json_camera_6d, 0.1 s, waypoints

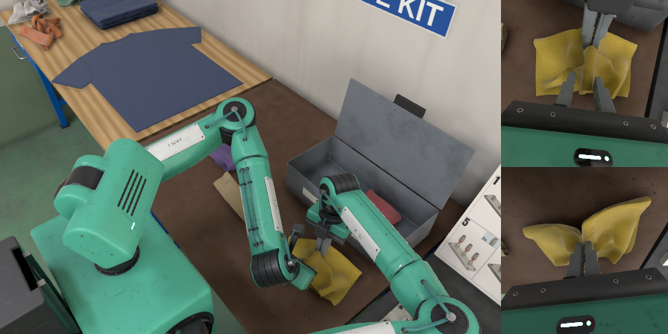R 186 215 1104, -10 79 60, 77 44 -45, 3. L 137 252 1066, 44 19 88, 74 47 -48, 29. Base. Camera 1012, -2 -70 -71
{"right": {"position": [0.186, 0.215, 1.104], "rotation": [0.627, -0.422, 0.655, 0.773, 0.442, -0.455], "gripper": 0.003}, "left": {"position": [0.137, 0.252, 1.066], "rotation": [0.504, -0.861, -0.069, 0.742, 0.472, -0.476], "gripper": 0.029}, "base": [0.000, 0.000, 0.000]}

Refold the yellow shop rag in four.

{"right": {"position": [0.186, 0.216, 1.105], "rotation": [0.629, -0.424, 0.651, 0.772, 0.440, -0.459], "gripper": 0.006}, "left": {"position": [0.137, 0.252, 1.066], "rotation": [0.505, -0.861, -0.065, 0.743, 0.472, -0.474], "gripper": 0.030}, "base": [-0.001, 0.000, 0.000]}
